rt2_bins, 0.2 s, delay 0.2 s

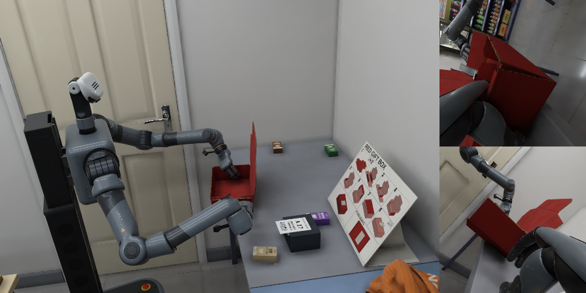R 531 -347 851, 28 37 -89, 36 82 46, 34, tips 16 22 123, 26 72 125, 6 72 124, -15 72 121. L 656 51 802, 48 -22 -85, 38 92 -2, 5, tips 16 -27 124, 24 -48 124, 6 -49 125, -13 -50 121. Base. Camera 75 -1518 1770, 28 86 -43, 93 -35 -8

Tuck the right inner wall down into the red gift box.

0 135 155 134 135 125 129 153 128 127 128 128 129 128 128 129 128 128 129 128 128 128 128 128 128 128 255 128 128 128 128 128 128 128 128 128 128 128 128 128 128 128
